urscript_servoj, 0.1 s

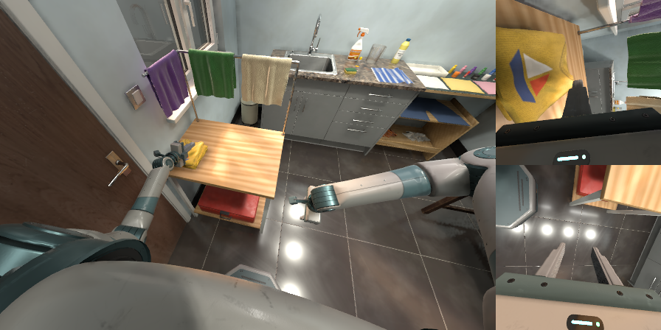R joints 81 31 -127 123 41 -66 20, 474 -152 911, 26 0 -97, 97 1 26, 60. L joints 8 26 7 80 48 -26 64, 724 508 920, 92 -1 -38, 38 -1 92, 0. Torso joints 901. Base. Head 14 52. Camera 128 19 1619, 59 15 -79, 24 -97 0
servoj([1.4123, 0.5467, -2.2125, 2.1543, 0.7186, -1.1534, 0.3424]) # right
rq_move(135) # right
servoj([0.1338, 0.4572, 0.1255, 1.3955, 0.8461, -0.4591, 1.1145]) # left
rq_move(255) # left
set_torso([0.901])
set_base([0.000, 0.000, 0.0000])
set_head([0.2460, 0.9072])

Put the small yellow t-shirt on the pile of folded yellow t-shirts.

servoj([0.2333, 0.4589, 0.0433, 1.2466, 0.9333, -0.3665, 1.0299]) # left
set_base([0.000, 0.000, -0.0001])
set_head([0.2486, 0.9068])
